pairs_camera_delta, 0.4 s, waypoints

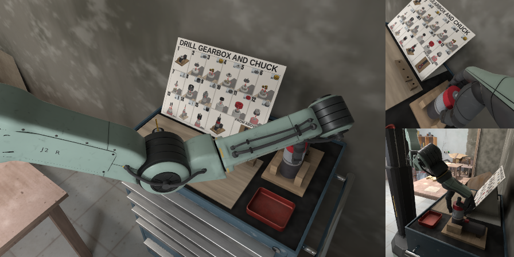R 292 62 799, 6 74 67, 22 -67 71, 48, tips 19 22 149, 31 89 150, 8 88 150, -14 52 68. Base. Camera 711, -5 -74 -67

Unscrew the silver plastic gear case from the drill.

position x=+0 y=+0 z=-1 rotation rx=-1.1 ry=-11.4 rz=-9.9 grip=+2 thumb thumb_x=+1 thumb_y=-2 thumb_z=+0 index index_x=+0 index_y=+1 index_z=+0 middle middle_x=+0 middle_y=+1 middle_z=+0 ring ring_x=+0 ring_y=+0 ring_z=+0 | base forward=+0 left=+0 turn_left=+0.0
